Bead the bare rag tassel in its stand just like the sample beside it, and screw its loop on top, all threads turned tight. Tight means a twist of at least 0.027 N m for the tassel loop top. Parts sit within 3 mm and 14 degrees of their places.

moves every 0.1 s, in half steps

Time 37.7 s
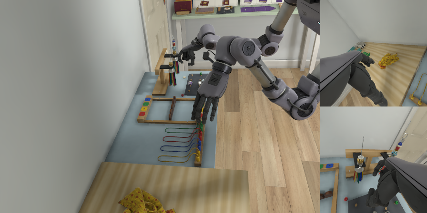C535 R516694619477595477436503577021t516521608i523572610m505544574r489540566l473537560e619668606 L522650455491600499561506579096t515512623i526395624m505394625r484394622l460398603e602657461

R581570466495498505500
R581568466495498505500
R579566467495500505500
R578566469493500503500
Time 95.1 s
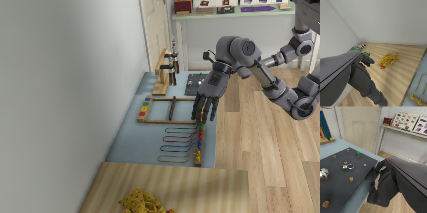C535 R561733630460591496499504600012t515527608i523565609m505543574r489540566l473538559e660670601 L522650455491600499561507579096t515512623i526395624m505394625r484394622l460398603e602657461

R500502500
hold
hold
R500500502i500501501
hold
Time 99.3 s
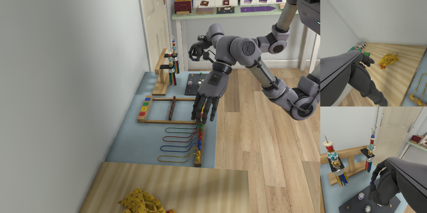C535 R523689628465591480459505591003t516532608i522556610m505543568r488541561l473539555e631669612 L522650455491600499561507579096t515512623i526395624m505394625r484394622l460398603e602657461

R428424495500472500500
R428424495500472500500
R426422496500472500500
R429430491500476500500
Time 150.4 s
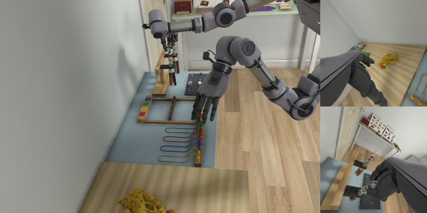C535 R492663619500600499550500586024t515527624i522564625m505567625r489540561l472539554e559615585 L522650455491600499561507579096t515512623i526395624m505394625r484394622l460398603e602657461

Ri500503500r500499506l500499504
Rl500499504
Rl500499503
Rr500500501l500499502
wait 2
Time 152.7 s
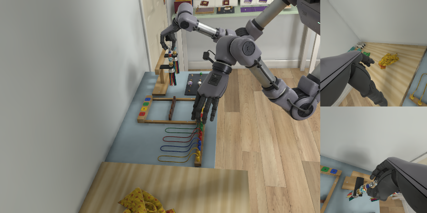C535 R493663618500600500415500552024t515527624i522566625m505566625r489540566l473538559e586653598 L522650455491600499561506579096t515512623i526395624m505394625r484394622l460398603e602657461

R500498502498400500500
R500498500498400500500
R500500500498400500500
R500500502498400498500
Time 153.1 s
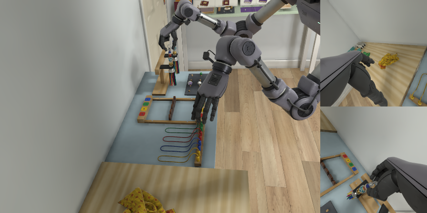C535 R493663618500600501402500481024t515527624i522566625m505566625r489540566l473538559e588649615 L522650455491600499561506579096t515512623i526395624m505394625r484394622l460398603e602657461

R501498504498404498500
R498496502498418500500
R500498500496440501500
R500498500498468498500
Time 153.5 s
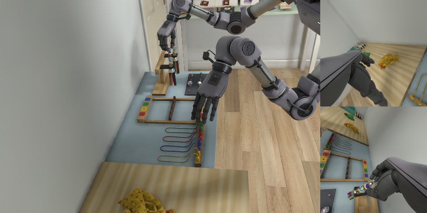C535 R493663618499600501432500427024t515527624i522566625m505566625r489540566l473538559e581639621 L522650455491600499561507579096t515512623i526395624m505394625r484394622l460398603e602657461

hold
R500500500
hold
hold
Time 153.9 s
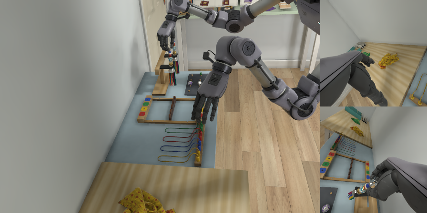C535 R493663618500600500439500421024t515527624i522566625m505566625r489540566l473538559e580638621 L522650455491600499561506579096t515512623i526395624m505394625r484394622l460398603e602657461

hold
Rt500503500i500497500m500496500
R502500498t500504500i500495500m500495500
R504500497t500504500m500495500
Rt500503500i500495500m500495500
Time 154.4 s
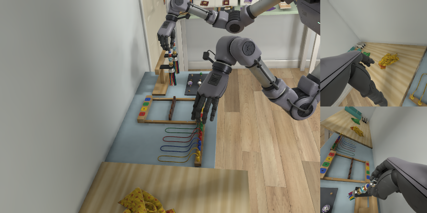C535 R494663618500600500439500421015t515531624i522562625m505561625r489540566l473538559e580638621 L522650455491600499561507579096t515512623i526395624m505394625r484394622l460398603e602657461

R502500500t500503500i500495500m500495500
Rt500503500i500495500m500495500
Rt500503500i500495500m500495500
Rt500504500i500495500m500494500
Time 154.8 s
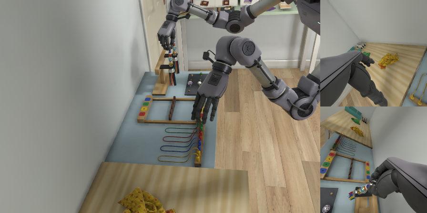C535 R494663618500600500439500421008t515534624i521556626m505556626r489540566l473538559e581639621 L522650455491600499561507579096t515512623i526395624m505394625r484394622l460398603e602657461

Rt500499500i499494500m500500499
Rt500505499i500498499m500498498
Rt501511496i500496497m500496497r500500498l500500498
Rt501513496m500494498r500500497
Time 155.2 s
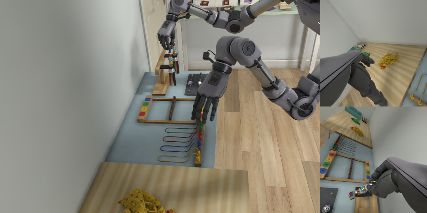C535 R494663618500600500439500421005t515535624i521554625m505555625r489540565l473538558e581639621 L522650455491600499561507579096t515512623i526395624m505394625r484394622l460398603e602657461

R500500500500502500500t501510497m500495498r500500497l500500497
R500500500500508500500i500495499m500494498r500500497
R500502500500514500500r500500497l500500498
R500502500500526500500r500500497l500500498
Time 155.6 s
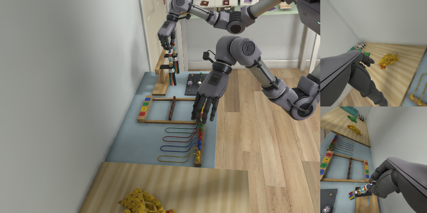C535 R494663618500600500433500426005t515535624i521554625m505555625r489540561l473538556e582640621 L522650455491600499561506579096t515512623i526395624m505394625r484394622l460398603e602657461

R500502500500542500500
R500504498500572500500t501511497i500495498m500494497r500501497l500501498
R498504498500598500500t501512496l500501498
R498502498500612500500t501514496i500494498m500493497r500501498l500501498
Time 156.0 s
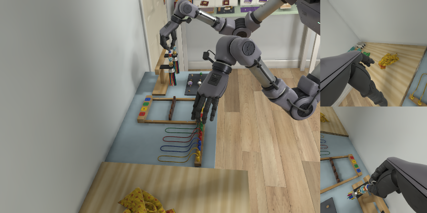C535 R493663618500600499403500474004t515535624i521554625m505555625r488541558l473539553e588648618 L522650455491600499561506579096t515512623i526395624m505394625r484394622l460398603e602657461

R498502500500614500500t501514495r500501498l500501498
R498502500502614500500r500501499
R498504502502616500500r500501499l500501499
R498504502502616498500
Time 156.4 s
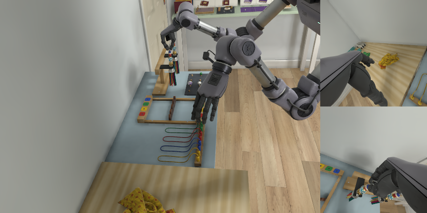C535 R493663618500600499411500545004t515536624i521554625m505555625r488542556l472539551e586653599 L522650455491600499561507579096t515512623i526395624m505394625r484394622l460398603e602657461

R498502502502612498500
R500502500502614498500
R500504500502614498500
R500504502502616498500
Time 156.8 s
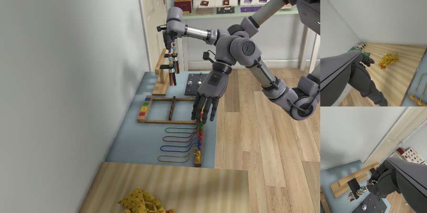C535 R492663619499600499483501599004t515536624i521554625m505555625r488542556l472540551e576643587 L522650455491600499561507579096t515512623i526395624m505394625r484394622l460398603e602657461

R502502502502610498500
R504502501502588498500
R502502502500564498500
R502502502500534500500
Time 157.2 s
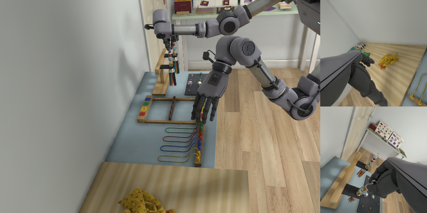C535 R493663619500600500540500592004t515536624i521554625m505555626r488542556l472540551e564625585 L522650455491600499561507579096t515512623i526395624m505394625r484394622l460398603e602657461

hold
hold
hold
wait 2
R500502500500498500500t501509497i500495498m500495497
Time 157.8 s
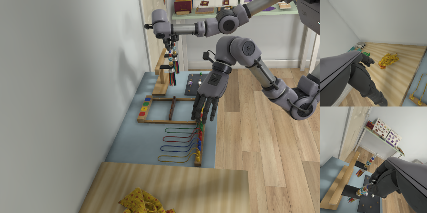C535 R493663619500600500542500591004t515536624i521554625m505555626r488542556l472540551e563623585 L522650455491600499561507579096t515512623i526395624m505394625r484394622l460398603e602657461

R500502500500496500500t500503499i500499499m500498499
R500502498t500499500i500501500m500501500
R500500498500496500500
R500500498500494500500i500501500m500501500
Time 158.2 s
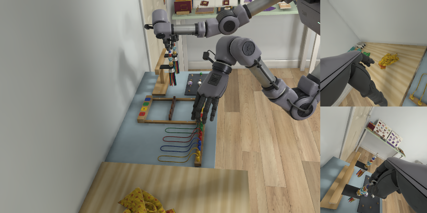C535 R493663619500600500539500592007t515534624i521555625m505556626r488542556l472540551e563624585 L522650455491600499561507579096t515512623i526395624m505394625r484394622l460398603e602657461

R502500498500490500500t500499500i500501500m500501500
R500500498500474500500t500497500i500504500m500504500
R500500498500452500500t500494500i501509500m500508500r500499503l500499503
R500502498500424500500i501507500r500498506l500498505
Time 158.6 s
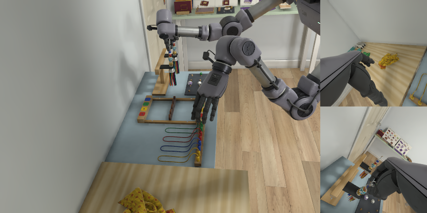C535 R493663619500600500521500598014t515531624i522559625m505560625r488542556l472540552e567631584 L522650455491600499561506579096t515512623i526395624m505394625r484394622l460398603e602657461

R500502498500402500500m500503500r500498507l501498505
R502500498500396500500t500500501r500499506l500499505
R502498498500390500500t500502500r500500504
R500498500500390500500
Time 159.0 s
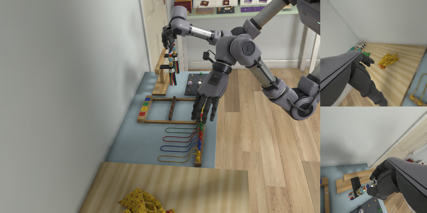C535 R493663618501600500441501581020t515529624i522564625m505564625r489540565l473538559e580647589 L522650455491600499561506579096t515512623i526395624m505394625r484394622l460398603e602657461

R500500500500392502500t500502500l500500501
R502498498500390502500r500500501
R502498498498390500500
R502498500498388500500
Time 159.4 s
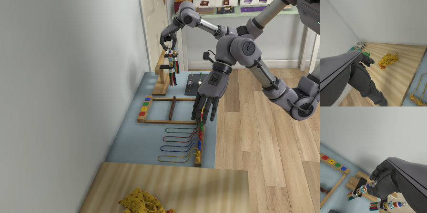C535 R493663618500600500403500524019t515530624i522564625m505563625r489540566l473538559e588653604 L522650455491600499561506579096t515512623i526395624m505394625r484394622l460398603e602657461

R502500502498390500500
R502500502498390500500
R500500502498392498500
R500498502498394498500
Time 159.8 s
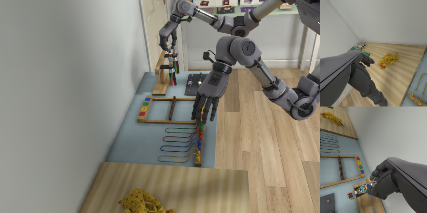C535 R494663618500600501421501439018t515530624i522564625m505563625r489540566l473538559e586645619 L522650455491600499561506579096t515512623i526395624m505394625r484394622l460398603e602657461

R500498502498394498500
R500496502498412500500
R500496500498438500500
R502500500500466498500
